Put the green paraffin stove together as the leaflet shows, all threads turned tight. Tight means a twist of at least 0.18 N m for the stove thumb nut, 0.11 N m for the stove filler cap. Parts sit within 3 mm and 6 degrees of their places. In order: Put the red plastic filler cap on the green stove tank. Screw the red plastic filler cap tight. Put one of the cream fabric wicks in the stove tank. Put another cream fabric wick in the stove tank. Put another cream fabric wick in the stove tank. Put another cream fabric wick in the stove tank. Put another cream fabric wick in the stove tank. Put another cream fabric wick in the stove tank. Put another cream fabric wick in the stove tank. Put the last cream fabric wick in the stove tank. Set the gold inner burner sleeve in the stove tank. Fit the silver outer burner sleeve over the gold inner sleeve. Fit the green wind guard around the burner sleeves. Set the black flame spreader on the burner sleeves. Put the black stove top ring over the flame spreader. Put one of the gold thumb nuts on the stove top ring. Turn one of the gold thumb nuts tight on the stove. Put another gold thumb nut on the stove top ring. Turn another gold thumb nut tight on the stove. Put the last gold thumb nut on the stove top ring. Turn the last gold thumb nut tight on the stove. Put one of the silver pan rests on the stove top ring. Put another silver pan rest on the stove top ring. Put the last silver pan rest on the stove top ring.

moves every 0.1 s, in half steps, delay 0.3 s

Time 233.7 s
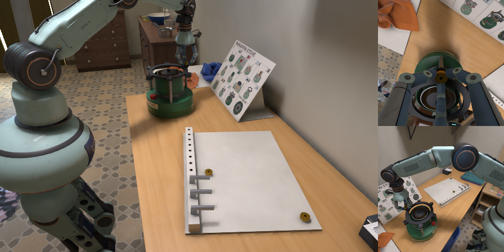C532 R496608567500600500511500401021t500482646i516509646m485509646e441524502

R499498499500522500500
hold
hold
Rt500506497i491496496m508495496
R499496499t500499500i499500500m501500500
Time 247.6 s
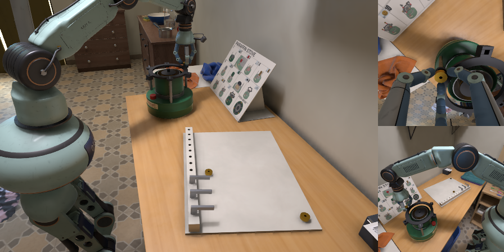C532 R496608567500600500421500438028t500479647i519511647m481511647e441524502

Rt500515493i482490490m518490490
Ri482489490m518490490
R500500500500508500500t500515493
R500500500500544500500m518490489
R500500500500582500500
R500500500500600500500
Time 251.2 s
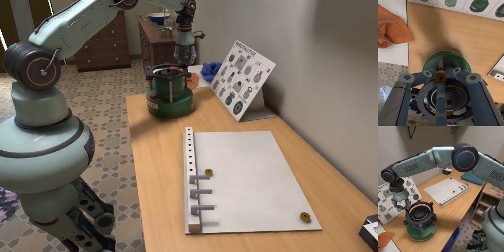C532 R496608567500600500471500404021t500482646i516509645m484509645e441524502

hold
Rt500507497i491495496m509494496
R500498500t500501500i499500500m501500500
Rt500498500i502501500m498501500
Rt500496500i503502500m497502500
Rt500496499i503502499m496501499
hold
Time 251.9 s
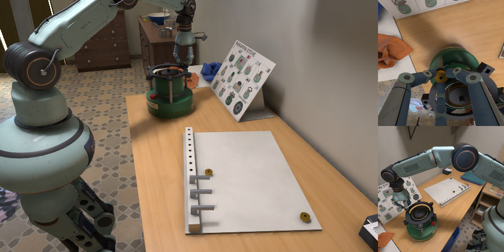C532 R496608567500600500454500411022t500481646i517509646m484509646e441524502

Rt500498500i503502500m497501500
Rt500498501m498502501
R500500500500478500500t500498501i502501501m498502501
R500500500499436499500
R500500500499408499500i501501501
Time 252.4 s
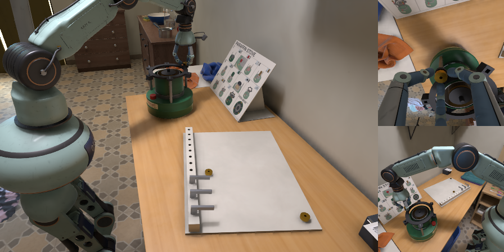C532 R496608567500600500454500411032t500476646i521512645m479511646e441524502

R500500500500398500500t500499500
R500500500500398500500
R500500500500396500500
R500500500500394500500
R500500500500398500500
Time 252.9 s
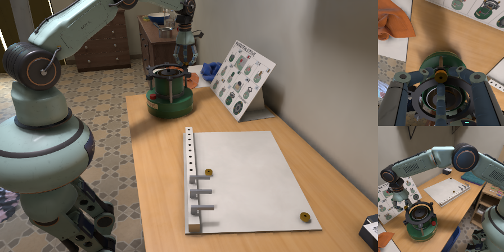C532 R496608567500600500522500402036t500474646i523513647m478513646e441524502

R500500500500398500500
R500500500500398500500
R500500500500398500500
R500500500500394500500
R500500500500396500500
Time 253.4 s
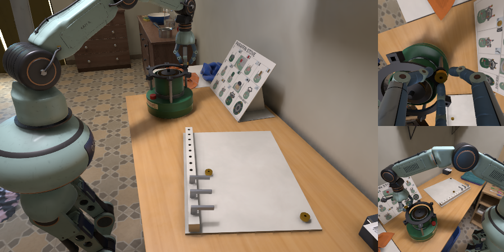C532 R496608567500600500590500456036t500474646i523513647m478513646e441524502

R500500500499396499500
R500500500499398499500
R500500500500398500500
R500500500500396500500
R500500500500398500500
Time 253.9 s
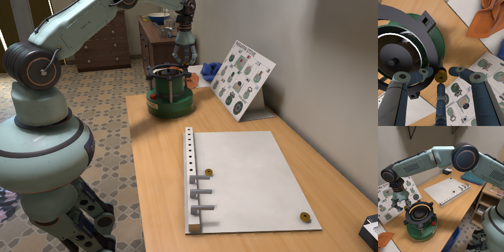C532 R496608567501600500582500557036t500474646i523513647m478513646e441524502

R500500500500398500500
R500500500499398499500
R500500500499396499500
R500500500500396500500
R500500500500398500500
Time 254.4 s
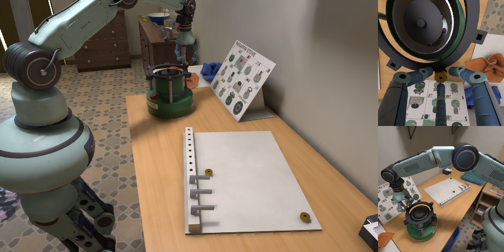C532 R496608567500600501499499600036t500474646i523513647m478513646e441524502

R500500500499398499500
R500500500499398499500
R500502500500398500500
R500500500500396500500
R500500500500398500500
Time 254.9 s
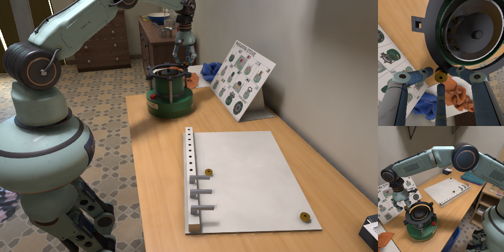C532 R496608567500600500417500555036t500474646i523513647m478513646e441524502

R500500500500398500500
R500500500500398500500
R500500500500420500500
R500500500500462500500
hold
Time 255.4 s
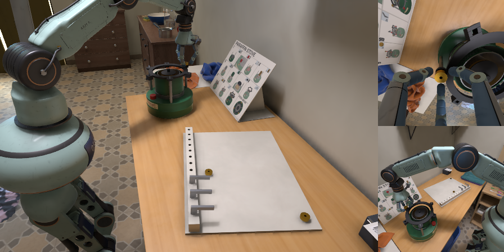C532 R496608567500600500408500462036t500474646i523513647m478513646e441524502

hold
Rt500504500i496497500m504498500
hold
Rt500504500i495497500m504498500
Rt500504500i496498500m504498500
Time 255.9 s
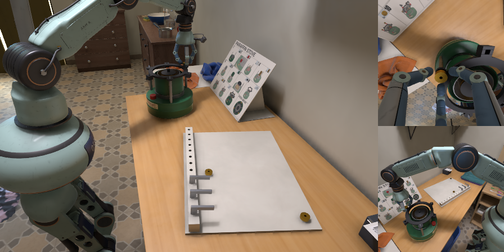C532 R496608567500600500421500439035t500474646i522513647m478513646e441524502

Rt500500501i499500499m500499500
Rt500504499i494497497m505497498
Rt500508496i488493494m511494494
Rt500506497i491495496m509495496
Rt500506497i491494496
Rt500507497i489493494m510494495
R500500500500508500500t500509496i487492493m512493494
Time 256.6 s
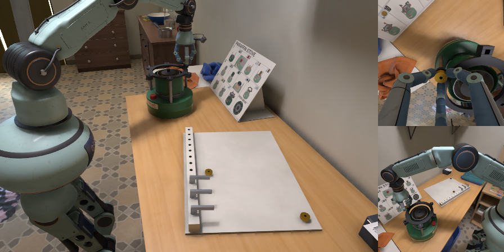C532 R496608567500600500421500439022t500480646i516510646m483509646e441524502

R500500500500546500500
R500500500500588500500
R500500500500606500500
R500500500500610500500t500510496i484493492m513492493
R501500499500610500500t500512495i482492491m515490492
R501500499500612500500t500513494i480491489m517489490
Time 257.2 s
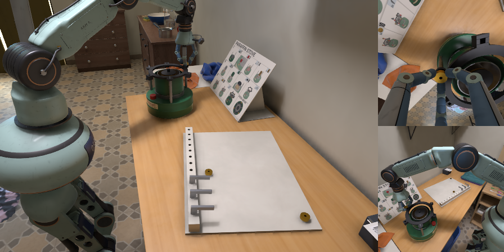C532 R496608567500600500405500469021t500481645i517508646m484510645e441524502

R500500500500612500500
R500500500500610500500
R500500500500612500500
R500500500500610500500
R500500500501608501500
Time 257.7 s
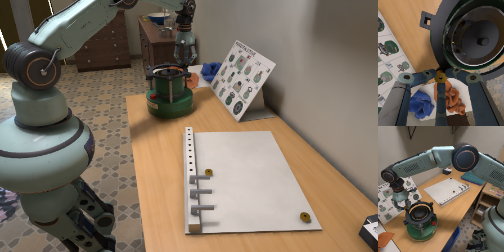C532 R496609567500600500433500574021t500481645i516509645m484509645e441524502

R500500500501610501500
R501500499500612500500
R500500500500610500500
R499500499501612501500
R499500499501612501500
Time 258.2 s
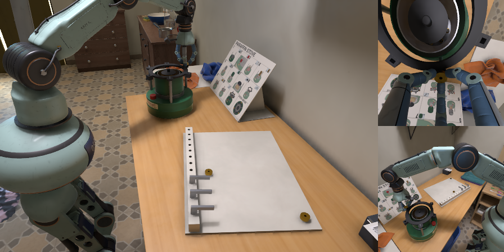C532 R496609567500600500529500596021t500481645i516509645m485509645e441524503

R500500500500612500500
R500500500500612500500
R500498500500610500500
R500498500500612500500
R500500500500612500500
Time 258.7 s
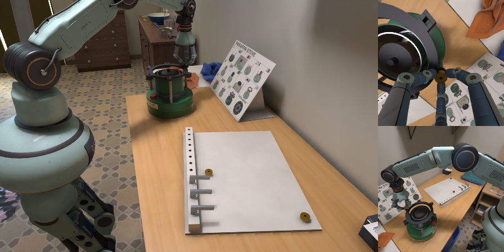C532 R496609567500600500597500523021t500481645i516509645m484509645e441524502

R500500500501610501500
R500500500501610501500
R500500500500612500500
R500500500499610499500
R500500500500610500500i480492489m516488490
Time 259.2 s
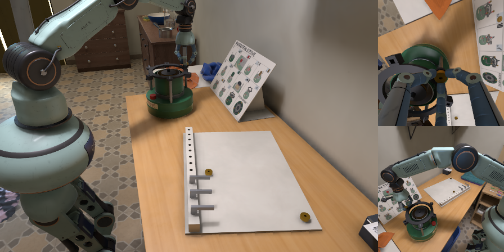C532 R496609567499600500568500426021t500481645i516509645m485509645e442525502

R500500500501608499500
R500498500500604500500
R500500500500566500500
R500500500
Rt500510496i484492492m514491492
